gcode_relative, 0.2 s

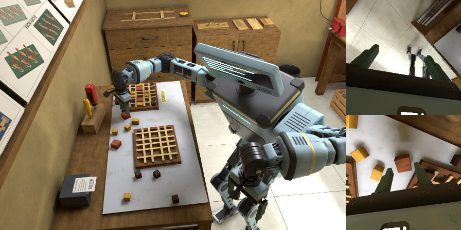R 460 -560 70, 0 0 -100, 5 -100 0, 51. L 477 337 252, 0 0 -100, 0 -100 0, 110. Base. Camera 956 653 1057, -44 -64 -63, -81 58 -3

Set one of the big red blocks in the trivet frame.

T1 G91 G1 X-0.1 Y-0.4 Z-13.4
